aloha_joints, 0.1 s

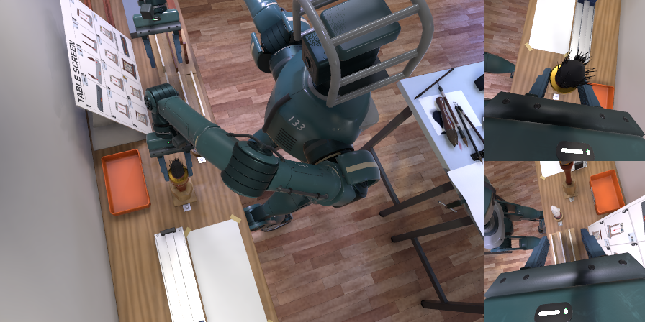R joints 142 70 -121 108 -38 80 -53, 380 -232 274, -1 61 -79, 100 0 -2, 61. L joints 128 -5 -123 85 -59 101 157, 423 59 183, 2 62 -79, 100 -4 0, 51. Torso joints 304. Base. Camera 423 352 986, -20 -32 -92, -95 30 10
[2.228, -0.089, -2.142, 1.476, -1.036, 1.756, 2.744, 0.47, 2.471, 1.221, -2.115, 1.887, -0.665, 1.392, -0.930, 0.56, 0.304, 0.000, 0.000, 0.000]

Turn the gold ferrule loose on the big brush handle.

[2.175, -0.108, -2.193, 1.312, -0.886, 1.836, 2.939, 0.38, 2.471, 1.221, -2.115, 1.887, -0.665, 1.392, -0.930, 0.56, 0.304, 0.000, 0.000, 0.000]
